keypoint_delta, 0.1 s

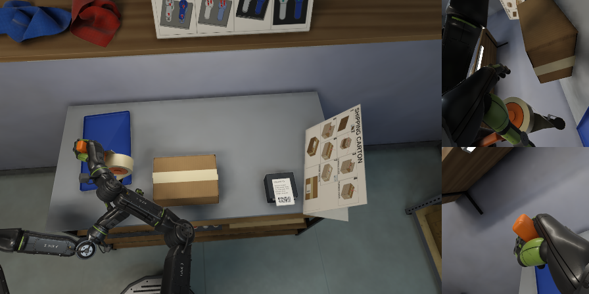R -513 909 447, -92 19 33, 28 -26 92, 0, tips 15 60 105, 20 37 72, 5 40 65, -10 33 63, -17 25 73. L -369 1083 323, -5 18 98, -96 26 -10, 96, tips 15 30 112, 21 -123 113, 4 -124 114, -13 -124 110, -29 -120 90. Base. Camera 1237, 1 90 44, 100 -1 0

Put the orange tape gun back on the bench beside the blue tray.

R500501499500503500500503500t504519486i499498498m500501493r499501494l501500500 L493502505493462505498487500t500500500i500500500m500500500r500500500l500500501 B500500500
